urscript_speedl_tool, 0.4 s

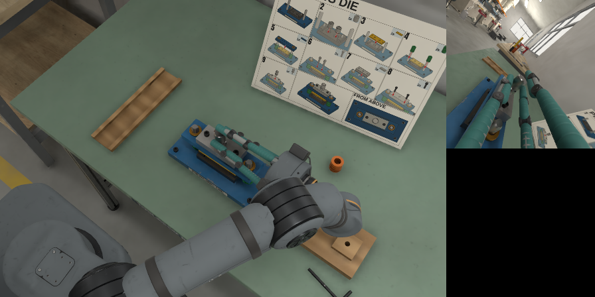R -34 814 479, -78 0 63, 0 -100 0, 33. Camera 970, -4 88 48, 100 4 0

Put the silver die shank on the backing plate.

speedl(in_tool([0.000, -0.006, 0.000, 0.00, 0.00, 0.00]), a=5)
rq_move(255)
